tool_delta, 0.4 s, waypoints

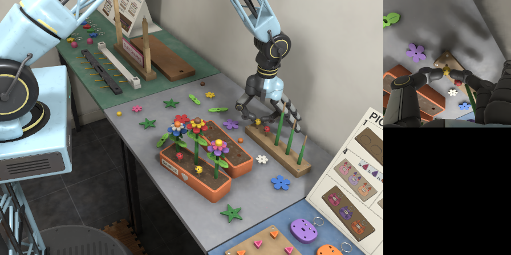R 233 734 954, -1 100 0, 97 1 -23, 13, tips 0 -21 158, 30 125 157, 0 15 160, -30 125 157. Camera 794, 1 63 78, 100 -2 0

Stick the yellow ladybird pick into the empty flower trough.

R499500489500500500487t500503498i500494505m500493497r500494505
